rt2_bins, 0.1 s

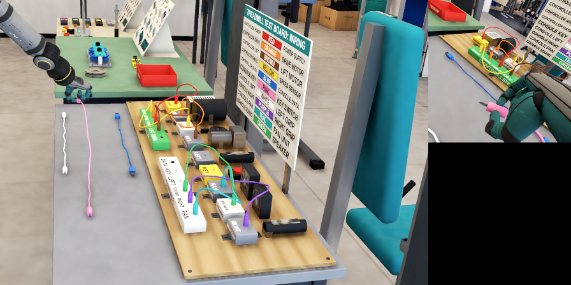R 469 161 962, -8 33 -94, 98 21 0, 3, tips 15 27 91, 15 47 92, 6 38 52. Base. Camera 417 -1535 1542, 26 89 -38, 96 -25 7

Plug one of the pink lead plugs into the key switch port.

0 127 129 128 128 128 128 255 128 128 128 128 128 128 128 128 128 132 125 128
